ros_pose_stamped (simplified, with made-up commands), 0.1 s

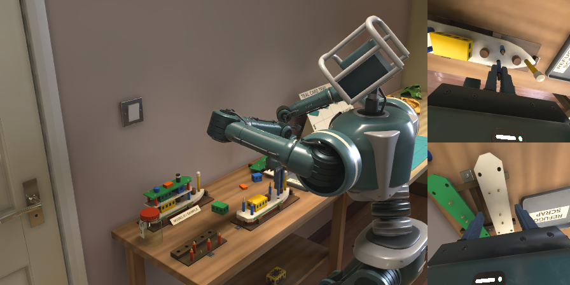R 511 -264 52, 1 1 -100, -100 1 -1, 67. L 337 9 91, 1 0 -100, 0 -100 0, 9. Base. Camera -479 1213 817, 64 -68 -36, -73 -68 -2
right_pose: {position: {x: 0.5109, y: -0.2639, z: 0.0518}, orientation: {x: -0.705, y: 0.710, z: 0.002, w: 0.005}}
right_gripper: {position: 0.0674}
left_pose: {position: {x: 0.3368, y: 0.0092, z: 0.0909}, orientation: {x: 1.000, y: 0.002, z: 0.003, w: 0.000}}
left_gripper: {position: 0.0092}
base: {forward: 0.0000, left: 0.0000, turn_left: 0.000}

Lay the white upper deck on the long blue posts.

right_pose: {position: {x: 0.5110, y: -0.2627, z: 0.0412}, orientation: {x: -0.707, y: 0.707, z: -0.001, w: 0.003}}
left_pose: {position: {x: 0.3365, y: 0.0099, z: 0.0805}, orientation: {x: 1.000, y: -0.001, z: 0.003, w: 0.003}}
left_gripper: {position: 0.0001}
base: {forward: -0.0001, left: 0.0000, turn_left: 0.000}
